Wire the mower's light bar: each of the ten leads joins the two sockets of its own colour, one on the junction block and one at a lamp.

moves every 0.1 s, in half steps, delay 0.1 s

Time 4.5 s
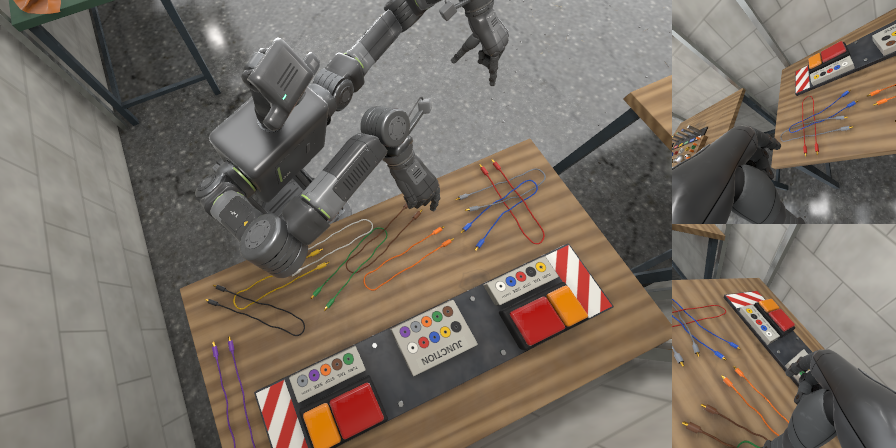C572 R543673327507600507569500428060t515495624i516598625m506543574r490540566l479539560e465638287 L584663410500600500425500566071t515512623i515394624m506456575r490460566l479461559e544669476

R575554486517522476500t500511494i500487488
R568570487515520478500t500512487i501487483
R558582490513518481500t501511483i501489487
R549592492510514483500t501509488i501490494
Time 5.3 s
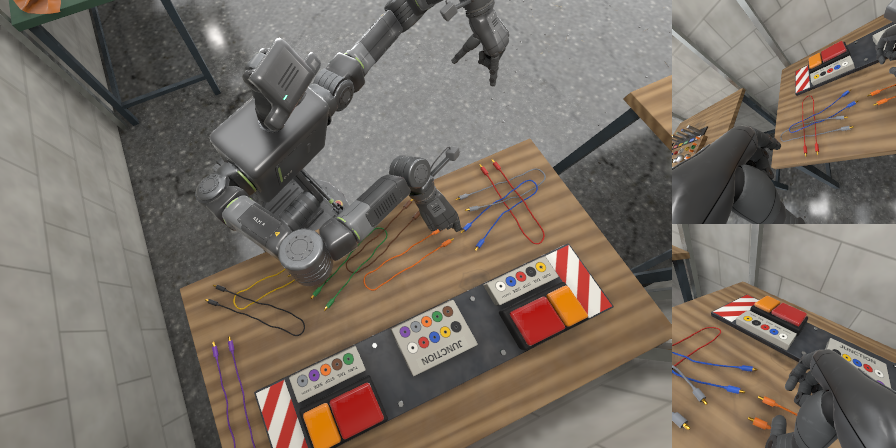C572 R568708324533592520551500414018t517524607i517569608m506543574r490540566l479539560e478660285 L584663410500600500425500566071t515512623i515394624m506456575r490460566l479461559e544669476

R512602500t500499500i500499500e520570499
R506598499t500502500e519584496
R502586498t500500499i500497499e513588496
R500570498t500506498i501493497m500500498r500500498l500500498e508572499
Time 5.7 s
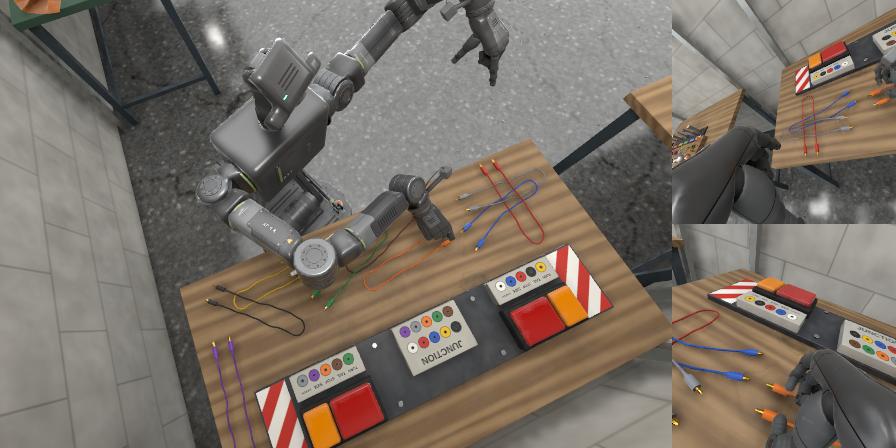C572 R571727324534592520550500414017t517524607i517568608m506543574r490540566l479539560e481672285 L584663410500600500425500566071t515512623i515394624m506456575r490460566l479461559e544669476

R498538500t500501500i500499500m500500501r500500499l500500499e506540503
Rt501505499i501497499m500500499r500500498l500500498
R496498501t500499501i499504501m500500501r500500501l501500501
Rt500499501
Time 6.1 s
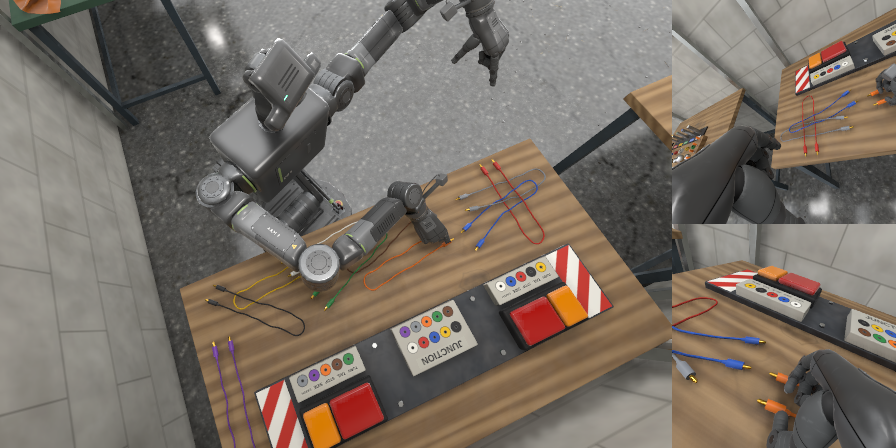C572 R571734324534592520550500414011t517527605i518565607m506543573r490540565l478539558e482681284 L584663410500600500425500566071t515512623i515394624m506456575r490460566l479461559e544669476

Rt500498501i499503501
hold
hold
R496494497
hold
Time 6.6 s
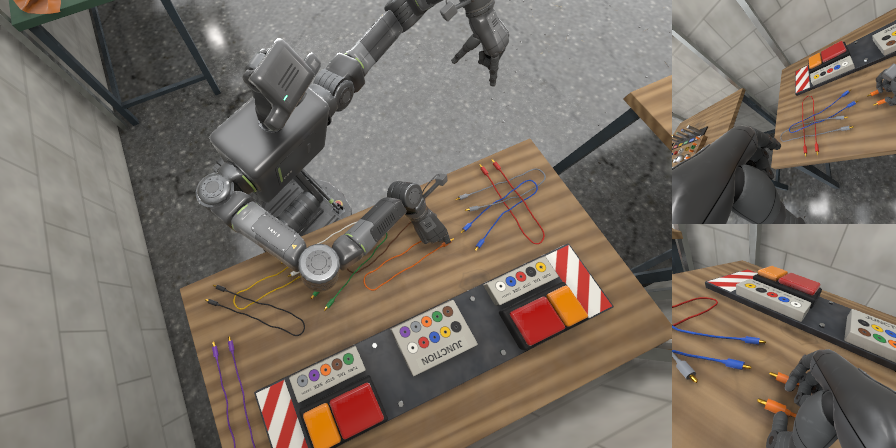C572 R571734324534592520550500414015t517526606i517568608m506543574r490540566l479539560e482681284 L584663410500600500425500566071t515512623i515394624m506456575r490460566l479461559e544669476

hold
hold
R500522500
R500542500500498500500e503538504
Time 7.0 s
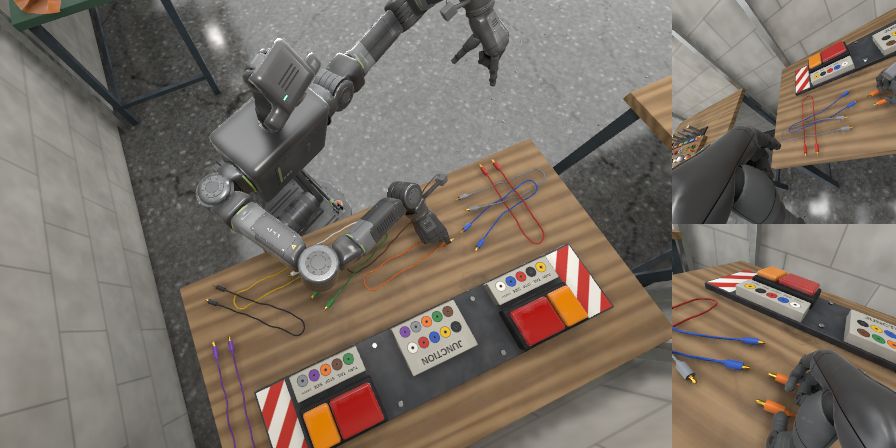C572 R571734324534592520550500414015t517526606i517568608m506543574r490540566l479539560e482681284 L584663410500600500425500566071t515512623i515394624m506456575r490460566l479461559e544669476

R500544500e503548504
R498528498500500500500e501538504
R498518498
R498512500
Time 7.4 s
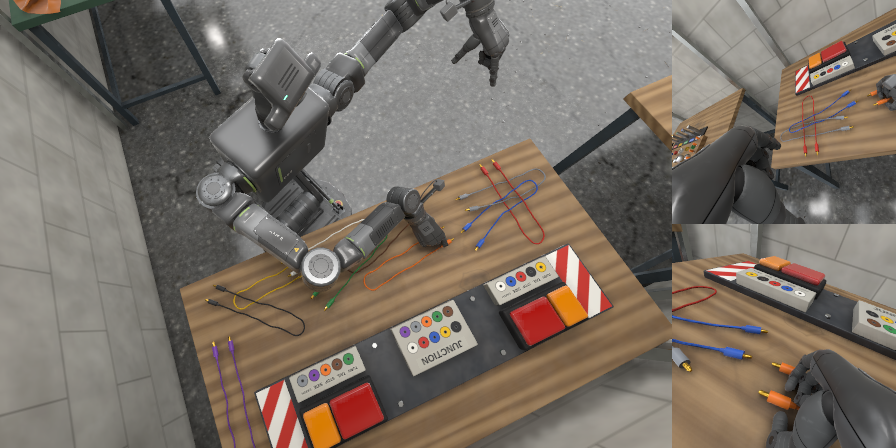C572 R571742323534592520551500414015t517526606i517568608m506543574r490540566l479539560e482688284 L584663410500600500425500566071t515512623i515394624m506456575r490460566l479461559e544669476

hold
hold
hold
Rt500505500i500495500
hold
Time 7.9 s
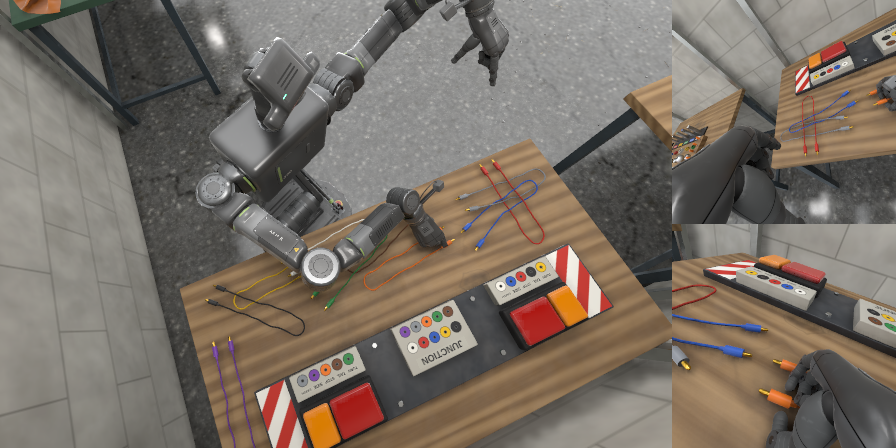C572 R571743323534592520551500414014t517526606i517568607m506543574r490540566l479539560e482690284 L584663410500600500425500566071t515512623i515394624m506456575r490460566l479461559e544669476

hold
Ri501495500
hold
Rt500502501i501495501
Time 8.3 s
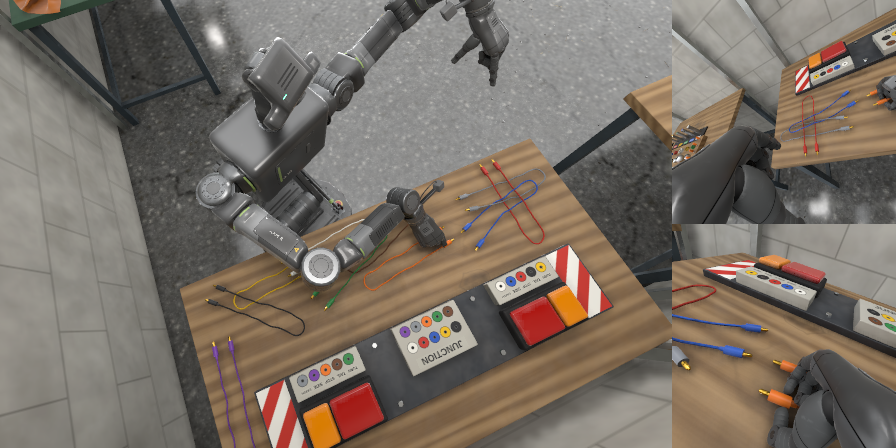C572 R571743323534592520551500414007t518531606i518562607m506543574r490540566l479539560e482690284 L584663410500600500425500566071t515512623i515394624m506456575r490460566l479461559e544669476

Rt500503501i500495501
Ri500495500
Rt500501500i500499500
R496504501t501510495i502490494m500500499r500500498l500500499
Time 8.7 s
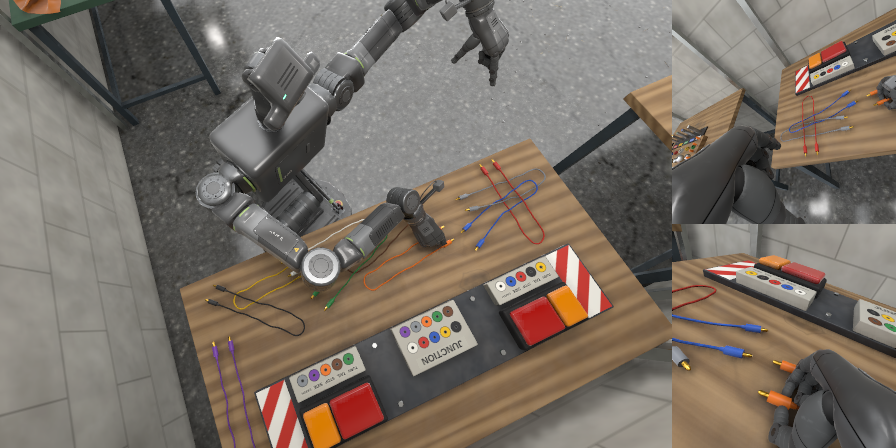C572 R571743323534592520551500414003t518532607i518558608m506543574r490540566l479539560e482690284 L584663410500600500425500566071t515512623i515394624m506456575r490460566l479461559e544669476

Rt502520487i504481486m500500497r500500497l500500497
Rt504527482i506475480
Rm500500497r500500497l501500497
Rt504527482i506475481m500500497r500500497
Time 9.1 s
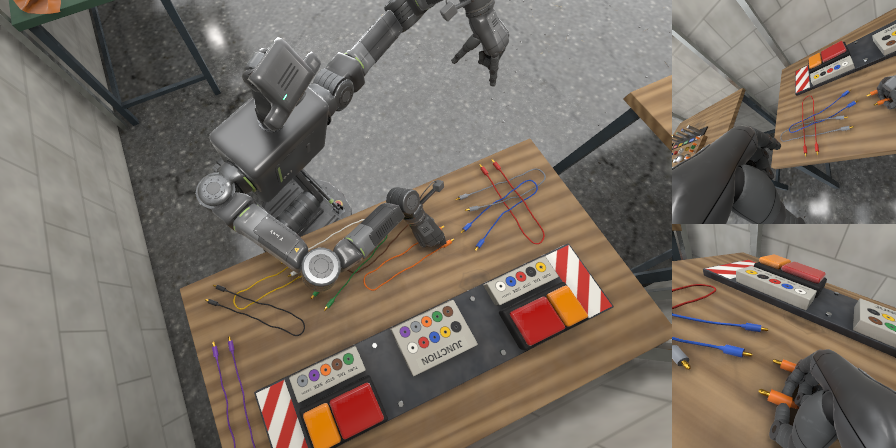C572 R571743323534592520551500414000t518535605i519557607m506543571r490540563l479539557e482690284 L584663410500600500425500566071t515512623i515394624m506456575r490460566l479461559e544669476

Rt503526482m500500497l501501498
Rm500500497r500500497l500500498
hold
Rm500500497r500501497l500500498
R498494500
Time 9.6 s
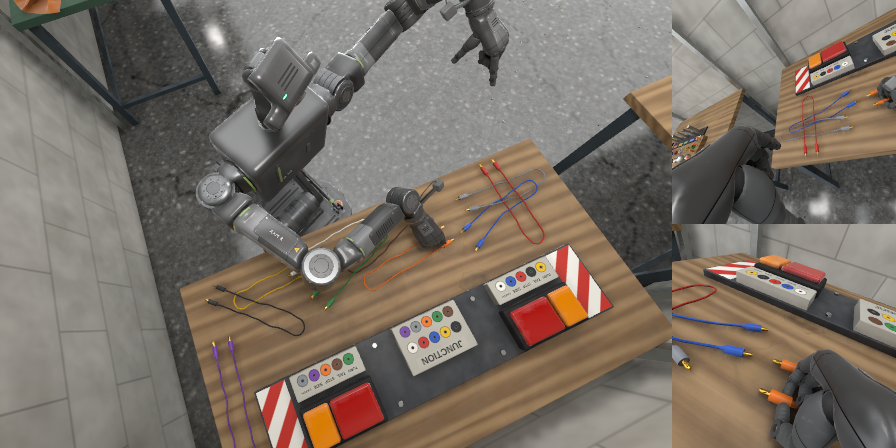C572 R571743324534592520551500414000t518536605i519557607m506543567r490540560l479539554e482690284 L584663410500600500425500566071t515512623i515394624m506456575r490460566l479461559e544669476

R496486499
R496468497t503524483i506475481m500501498r500501498l500501498
R497452496t502520487i505478485m500501498
R495436489500500502500t502516490i504482488m500500497r500501497l500501498
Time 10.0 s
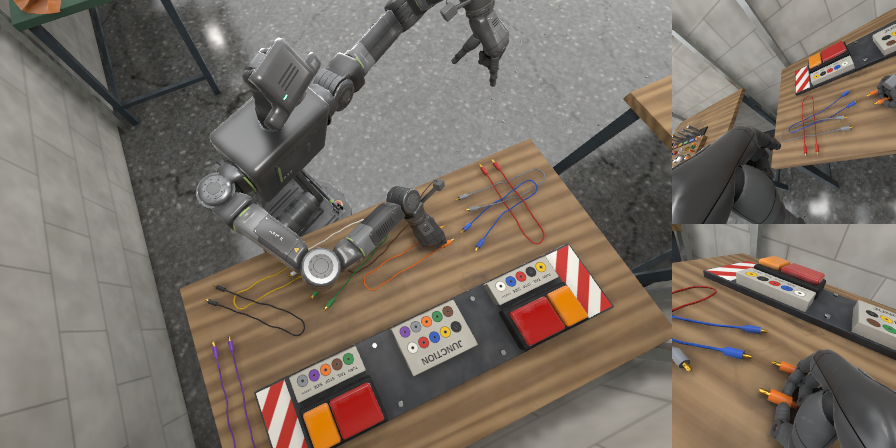C572 R571739323534592520551500414000t518536605i519557607m506544564r490541557l479540552e482687284 L584663410500600500425500566071t515512623i515394624m506456575r490460566l479461559e544669476

R492428481497498506500t501512493i503485492m500501498
R490424466490494515500t501511494i503486493r499501499l500501499
R490424456482492526500i503486492r499502500
R488432450480490532500
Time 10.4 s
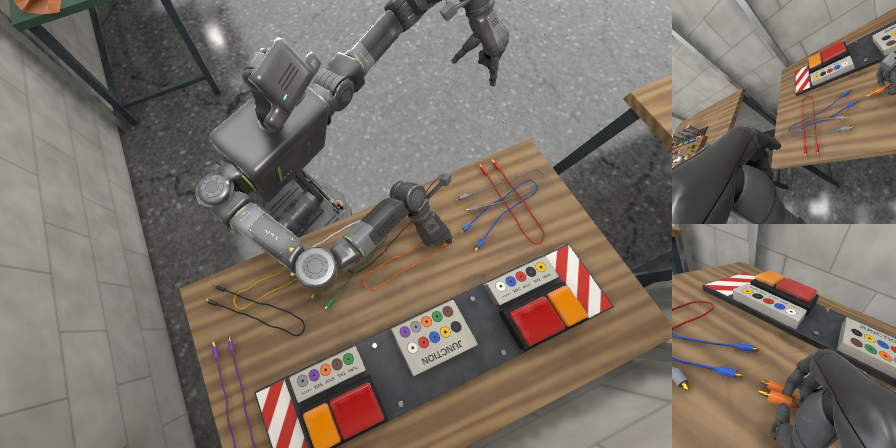C572 R570726318527595516553500415001t518535606i518557608m506545561r490542555l478541550e480676283 L584663410500600500425500566071t515512623i515394624m506456575r490460566l479461559e544669476

R488442450479488534500
R487456448477490533500
R485460444475490533500
R485468444476490531500t501514492i503485491m500500501l500500501
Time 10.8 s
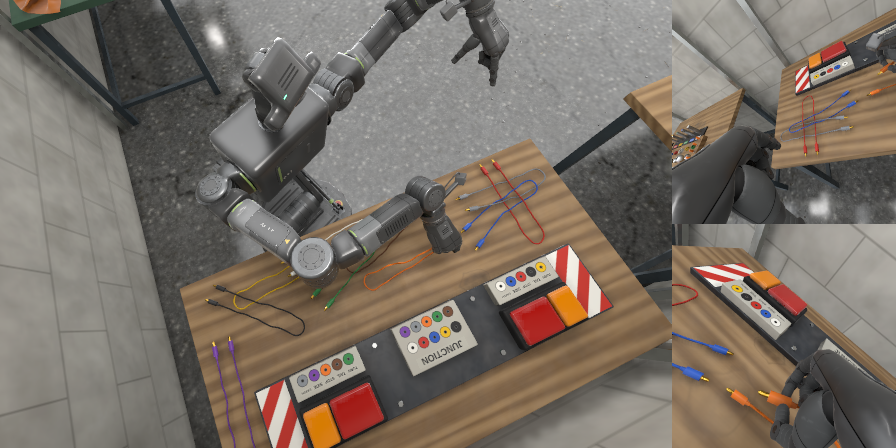C572 R567715307502600502559500419001t518534606i518557608m506545561r490543555l478542550e481667286 L584663410500600500425500566071t515512623i515394624m506456575r490460566l479461559e544669476

R485472444476490529500t502517490i504483489
R485476444476490529500t502514492i503485491
R485480444474488531500i503486491
R485484444474488529500e514506516
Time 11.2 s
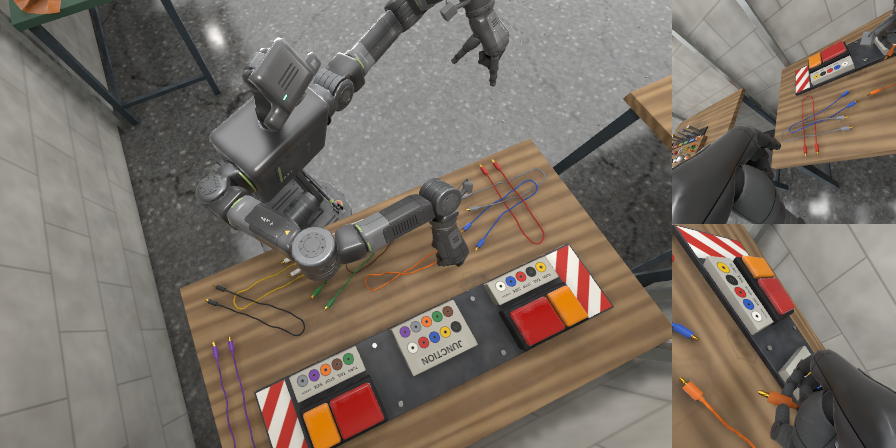C572 R564710296484598487564500423001t518534606i519557608m506545562r490543555l478542551e482663289 L584663410500600500425500566071t515512623i515394624m506456575r490460566l479461559e544669476

R485488444472488529500t502517490i504483488e513516512
R485494444472490529500t502520488i504481486e511516511
R484494441472490529500t503522485i505479484e509514509
R483496443472490527500t503525483i505477482e505514505
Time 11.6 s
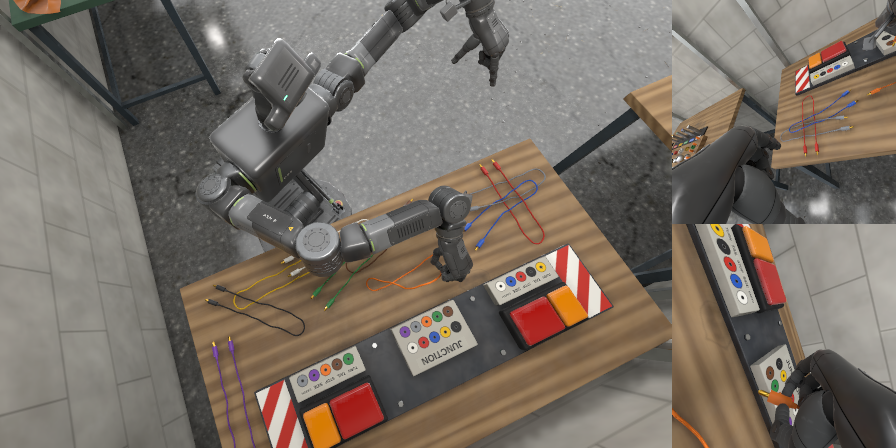C572 R561707283466588466570500429001t518535606i519556608m506545562r490543555l478542551e484665292 L584663410500600500425500566071t515512623i515394624m506456575r490460566l479461559e544669476

R483500443470490526500t503522486i505479485e504516503
R483504445470490526500t503524484i505477482e502522498
R483508445470488526500t503521487i505479485l501500500e501528492
R483510445471488524500t502517490i504483489m500501498r500501499l500501499e498530488
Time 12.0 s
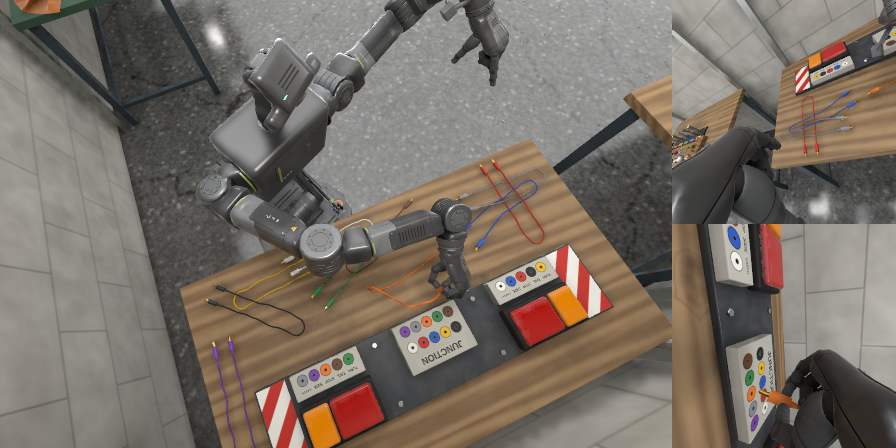C572 R558707271454571447575500434001t518535606i519557608m506545562r490543555l478542551e485668291 L584663410500600500425500566071t515512623i515394624m506456575r490460566l479461559e544670476

R483512445469490524500t502512493i503487492e497522492
R483520449469490524500m500500499r500500499e495526489
R484526453471490522500t501512493m500499501r500499500l501499500e494538485
R485536460478492515500
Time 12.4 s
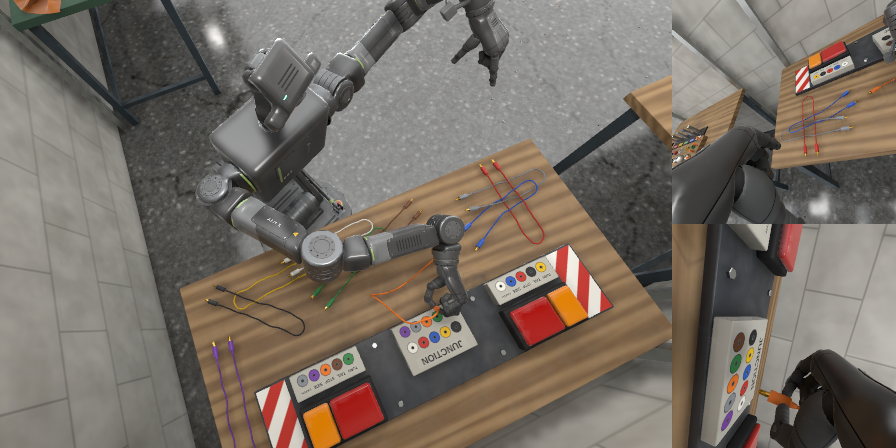C572 R554710258447546428581500441001t518535606i518557608m506546561r490544555l477543550e484675288 L584663410500600500425500566071t515512623i515394624m506456575r490460566l479461559e544670476

R486538466485496508500
R492524481494498503500
R495510493
hold
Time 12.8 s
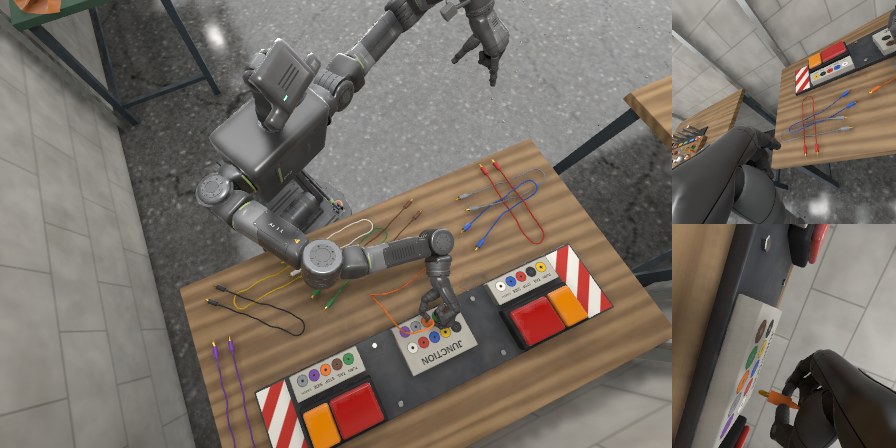C572 R553716252447536423582500443001t518534606i518557608m506545562r490543555l478542550e483679286 L584663410500600500425500566071t515512623i515394624m506456575r490460566l479461559e544670476

hold
hold
hold
hold
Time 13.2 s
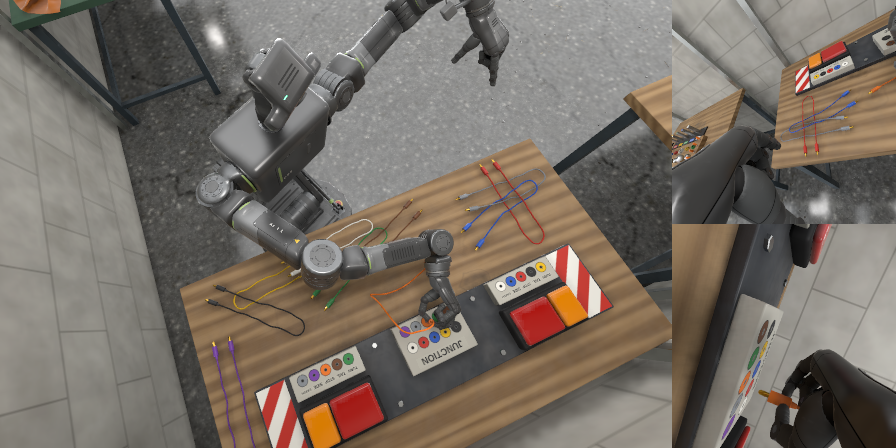C572 R553716252447536423582500443001t518534606i518557608m506545562r490543555l478542550e483679286 L584663410500600500425500566071t515512623i515394624m506456575r490460566l479461559e544670476

R500510502496500497500
R502522502495500495500e505526507
R502522502495498495500e504532503
R498512500e498524498
